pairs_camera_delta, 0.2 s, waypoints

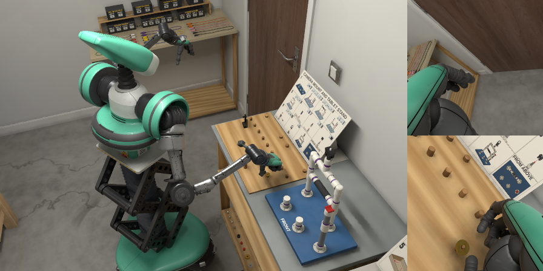R 293 163 1674, 8 74 66, 79 -46 41, 21, tips 17 22 106, 17 73 108, 6 43 74, -10 40 66, -21 39 60. L -98 -410 1964, 7 75 66, -63 55 -55, 96, tips 15 12 123, 21 -106 124, 4 -106 125, -12 -107 122, -28 -104 102. Base. Camera 1298, -7 -75 -66

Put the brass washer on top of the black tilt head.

R: position x=+1 y=+11 z=+12 rotation rx=+0.0 ry=+0.1 rz=+0.0 grip=+1 thumb thumb_x=+0 thumb_y=+0 thumb_z=+0 index index_x=+0 index_y=+0 index_z=+0 middle middle_x=+0 middle_y=+0 middle_z=+0 ring ring_x=+0 ring_y=+0 ring_z=-1 little little_x=+0 little_y=+0 little_z=+0 | L: position x=+0 y=+0 z=+0 | base forward=+0 left=+0 turn_left=+0.0
